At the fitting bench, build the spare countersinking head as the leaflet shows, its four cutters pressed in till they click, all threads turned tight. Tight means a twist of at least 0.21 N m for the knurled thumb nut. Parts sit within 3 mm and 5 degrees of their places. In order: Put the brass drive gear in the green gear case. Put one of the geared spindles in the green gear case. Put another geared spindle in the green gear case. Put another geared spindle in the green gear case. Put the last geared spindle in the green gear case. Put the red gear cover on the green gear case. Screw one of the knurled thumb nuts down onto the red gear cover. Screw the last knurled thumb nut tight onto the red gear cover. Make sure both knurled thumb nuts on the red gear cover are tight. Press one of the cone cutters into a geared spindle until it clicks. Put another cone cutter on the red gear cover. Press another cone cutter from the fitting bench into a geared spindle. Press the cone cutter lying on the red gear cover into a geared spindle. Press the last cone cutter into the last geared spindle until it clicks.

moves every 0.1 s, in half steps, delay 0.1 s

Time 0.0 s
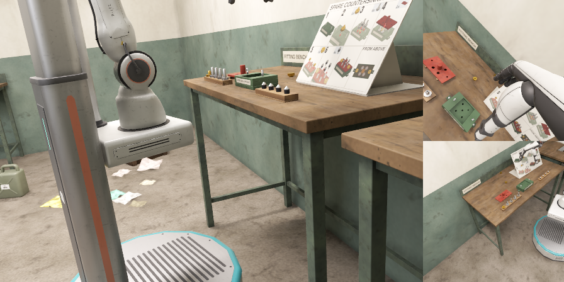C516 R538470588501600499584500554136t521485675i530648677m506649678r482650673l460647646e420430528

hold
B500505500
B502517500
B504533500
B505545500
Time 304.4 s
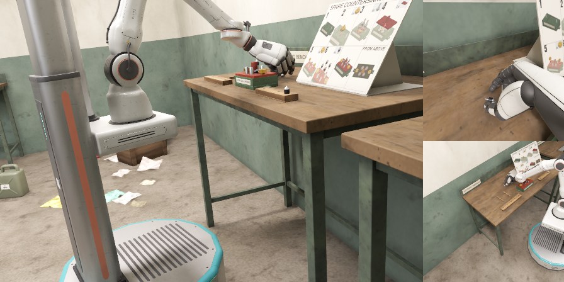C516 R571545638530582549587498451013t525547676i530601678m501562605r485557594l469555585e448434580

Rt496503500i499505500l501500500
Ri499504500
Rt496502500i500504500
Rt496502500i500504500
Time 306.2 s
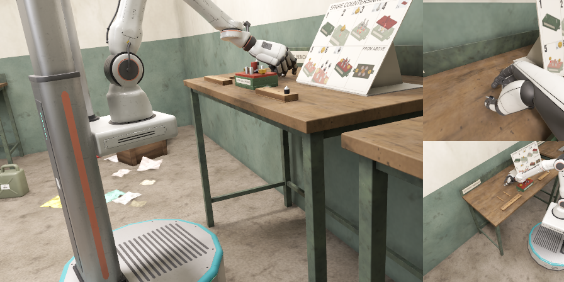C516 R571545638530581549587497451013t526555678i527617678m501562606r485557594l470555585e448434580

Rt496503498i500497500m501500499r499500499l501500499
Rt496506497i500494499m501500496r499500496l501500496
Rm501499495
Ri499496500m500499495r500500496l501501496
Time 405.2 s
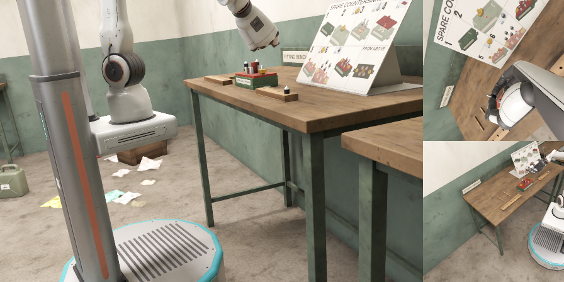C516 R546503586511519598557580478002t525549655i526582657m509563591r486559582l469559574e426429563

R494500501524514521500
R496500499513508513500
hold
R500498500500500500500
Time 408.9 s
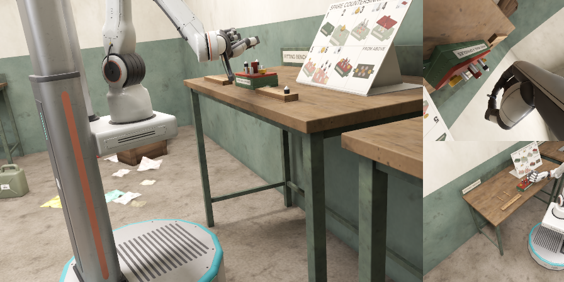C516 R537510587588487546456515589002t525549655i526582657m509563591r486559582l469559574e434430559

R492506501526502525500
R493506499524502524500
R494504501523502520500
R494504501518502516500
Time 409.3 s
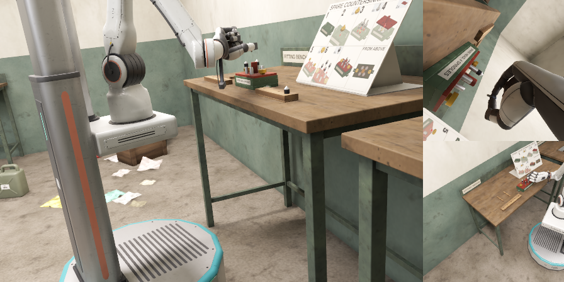C516 R536512587591496542458490590002t525549655i526582657m509563591r486559582l469559574e436430558

R497506500511502511500
R499516502
R499528502503500500500
R500534500
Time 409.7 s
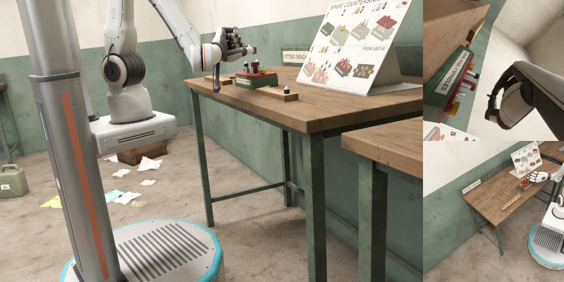C516 R535514587591499540460480590002t525549655i526582657m509563591r486559582l469559574e440431556

R500534500
R500528500
R500520500
R498512499
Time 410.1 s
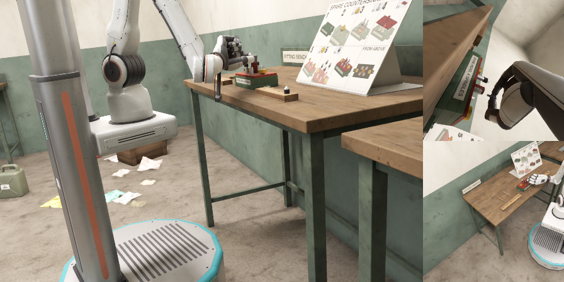C516 R536521587591498541460480589002t525549655i526582657m509563591r486559582l469559574e447434552

R498506499499500502500
R500504500
hold
hold
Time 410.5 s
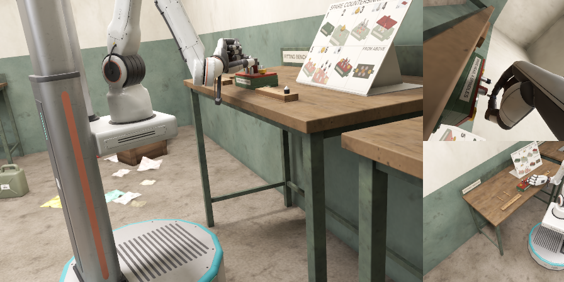C516 R536523587591499541460480589002t525549655i526582657m509563591r486559582l469559574e447434552

hold
R496504502
R493510502
R495508504
hold
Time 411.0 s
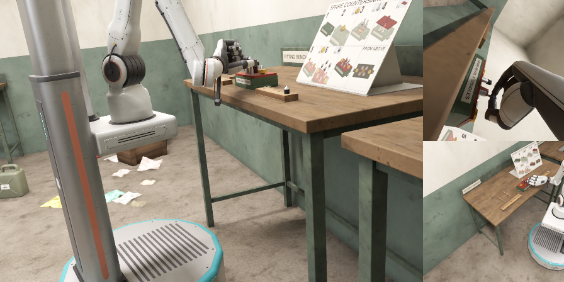C516 R535524587591499541460480589002t525549655i526582657m509563591r486559582l469559574e448434551

hold
hold
R498502499
R498506499
R500506500
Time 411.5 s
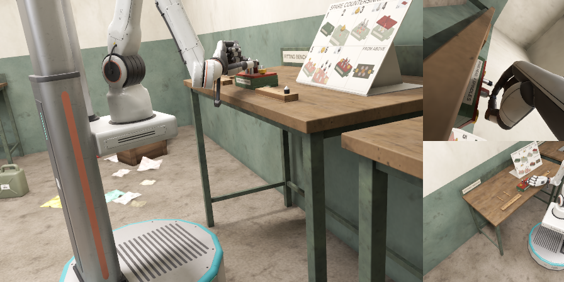C516 R535525587591499541460480589002t525549655i526582657m509563591r486559582l469559574e449435551

R500506500r500501500
Rm500500502r500500501l501499501
hold
Rm500500502r500500501
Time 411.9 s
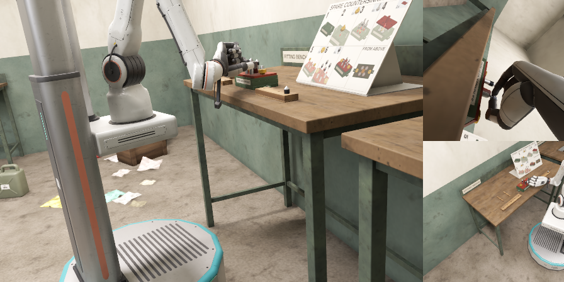C516 R535526587591499541460480589001t524549655i526581657m509563593r486559582l469558575e450435551

Rr500500501
Rt502504498
R499498502m500500499r500501499
Ri501496499l500500499
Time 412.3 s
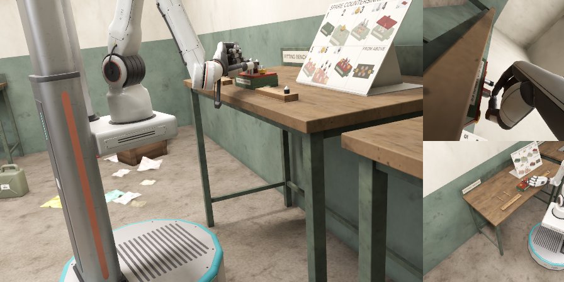C516 R535526587591499541460480589001t525550654i526581657m509563593r486559583l470558575e449435551

R500496500500500497500t501503499
R500494500496500495500t500502499i500498499m500500501r500500501l500500501
R500496500496500492500m500500502r500499502
R500498500495500491500m500500503l501499502
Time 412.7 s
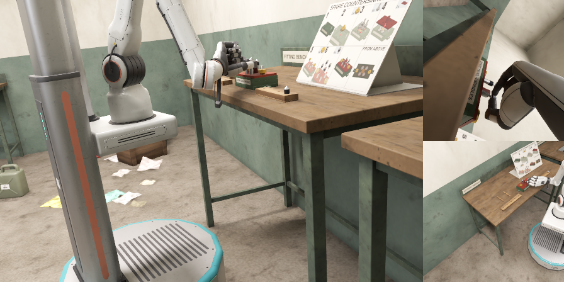C516 R535525587591497541459483590001t525550654i526581657m509563593r486560583l469558575e449435551

R500500500493500489500r500499502l501499502
R500500500493500489500
R500500500495500491500
R500502500495500491500
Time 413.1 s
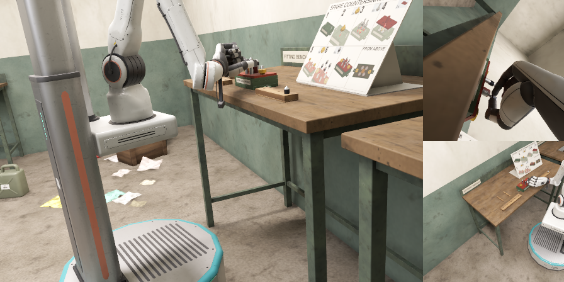C516 R535525587591492541458490590001t525550654i526581657m509563595r486559585l470557577e450435550

hold
Rt500502500m500500502
hold
hold
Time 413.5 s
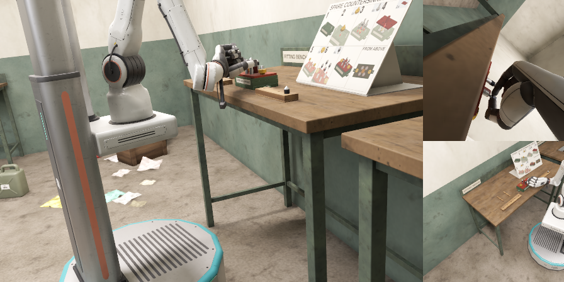C516 R535525587591490541458493590001t525550655i526581657m509562596r486559585l470557577e451435550

R498500499
R498502499
hold
hold
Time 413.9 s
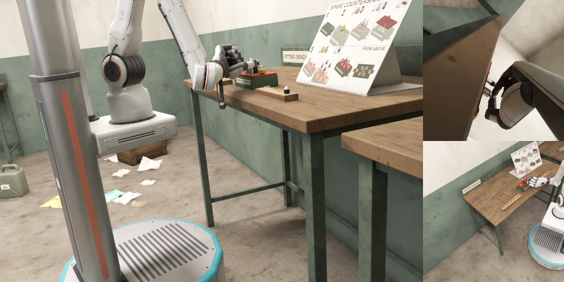C516 R535525587591490541458493590001t525550655i526581657m509562597r486559585l470557577e451436550

hold
R497502500
hold
R497502500
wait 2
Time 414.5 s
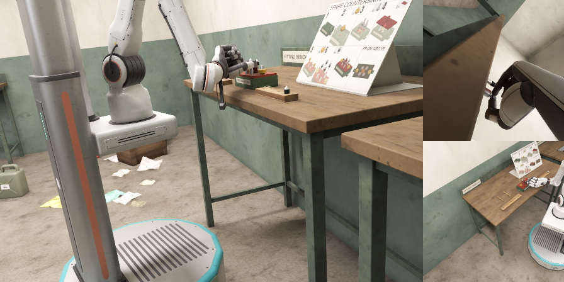C516 R534526587591490541458493590001t525550655i526581657m509562597r486559585l470557577e451436550

hold
R500502500
R500504500
hold
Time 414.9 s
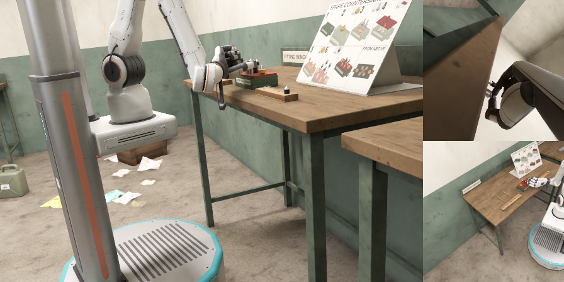C516 R534526587591490541458493590001t525550655i526581657m509562597r486559585l470557577e452436549

hold
hold
Rt500501500i500498500
Rt501500500i500499500
Rt500499500i500501500
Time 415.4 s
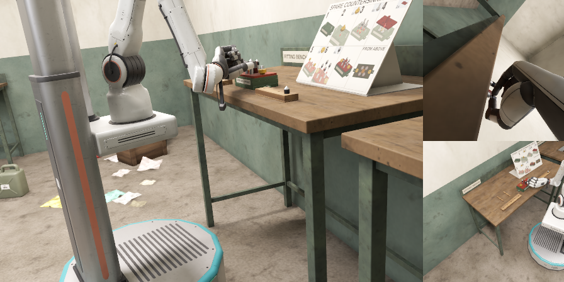C516 R534527587591490541458493590001t525550655i526581657m509562597r486559585l470557577e452436549

Rt500498500i500502500
Rt500497500i500503500
R499500502t500497500i499503500
Ri499504500m500500503r500500503l500500502
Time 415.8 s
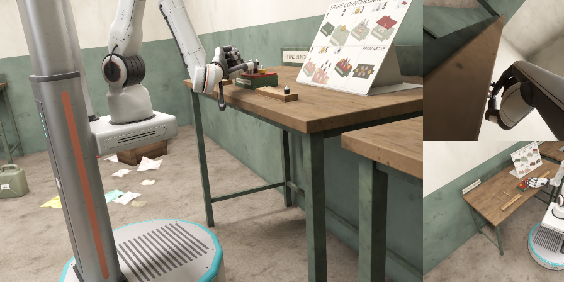C516 R534527587591490541458493590004t525547655i526584657m509563597r486559585l470557577e452436549

Ri500503499r500498504l500500504
Ri500502499m500500503r500499506
Rm500500503r500498504
Rm500500503r500500503l500500502
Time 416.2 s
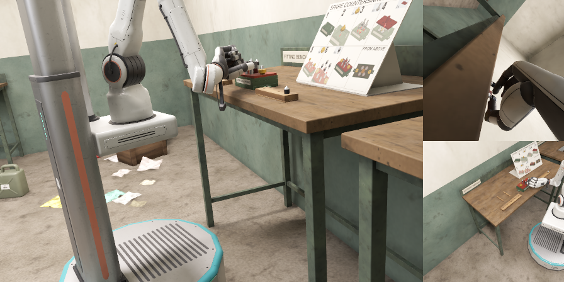C516 R534527587591490541458493590008t525546655i525587656m509563600r486557591l469557581e452436549

Rm499500503r500500502l500500502
Rm499500503
Rr500500501l501499501
Rm500500502l501499501
R497492498
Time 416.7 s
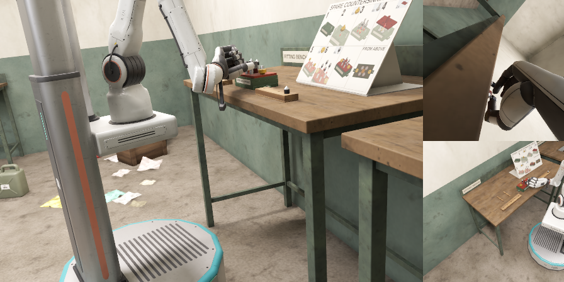C516 R534527587591490541458493590008t525546655i525588657m509562605r486557593l470556584e452436549

R494482495l500499501
R489468494
R489452494
R491450495
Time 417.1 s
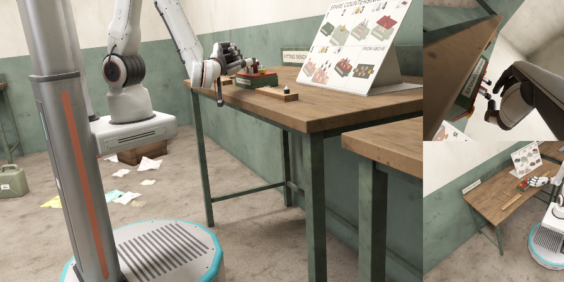C516 R533520586591491541458493590008t525546655i525588657m509562605r486557594l469555585e444433552

R492460497
R496476499
hold
hold
